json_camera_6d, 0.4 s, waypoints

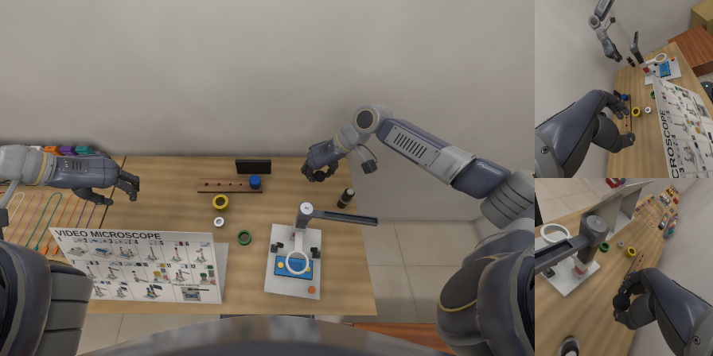R 162 -8 726, 15 47 87, -99 14 9, 28, tips 15 26 124, 24 68 125, 6 69 125, -10 43 56, -22 41 51. L -331 44 530, 0 49 87, -93 32 -18, 34, tips 15 -22 124, 24 -71 126, 6 -71 125, -10 -40 66, -21 -39 60. Base. Head 0 60. Camera 854, 0 -49 -87
{"right": {"position": [0.162, -0.008, 0.726], "rotation": [0.082, 0.870, -0.485, -0.985, 0.144, 0.092], "gripper": 0.028, "thumb": [0.015, 0.026, 0.124], "index": [0.024, 0.068, 0.125], "middle": [0.006, 0.069, 0.125], "ring": [-0.010, 0.043, 0.056], "little": [-0.022, 0.041, 0.051]}, "left": {"position": [-0.331, 0.044, 0.530], "rotation": [0.361, 0.811, -0.461, -0.933, 0.316, -0.175], "gripper": 0.034, "thumb": [0.015, -0.022, 0.124], "index": [0.024, -0.071, 0.126], "middle": [0.006, -0.071, 0.125], "ring": [-0.010, -0.040, 0.066], "little": [-0.021, -0.039, 0.060]}, "base": [0.000, 0.000, 0.000], "head": [0.000, 1.052]}

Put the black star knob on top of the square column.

{"right": {"position": [0.142, -0.007, 0.641], "rotation": [0.555, 0.725, -0.407, -0.823, 0.549, -0.144], "gripper": 0.013, "thumb": [0.017, 0.046, 0.118], "index": [0.023, 0.059, 0.122], "middle": [0.005, 0.059, 0.121], "ring": [-0.010, 0.043, 0.056], "little": [-0.021, 0.041, 0.051]}, "left": {"position": [-0.331, 0.044, 0.530], "rotation": [0.361, 0.811, -0.461, -0.932, 0.316, -0.175], "gripper": 0.034, "thumb": [0.014, -0.022, 0.125], "index": [0.024, -0.071, 0.126], "middle": [0.006, -0.072, 0.125], "ring": [-0.010, -0.040, 0.066], "little": [-0.021, -0.039, 0.060]}, "base": [0.000, 0.000, 0.000], "head": [0.002, 1.051]}
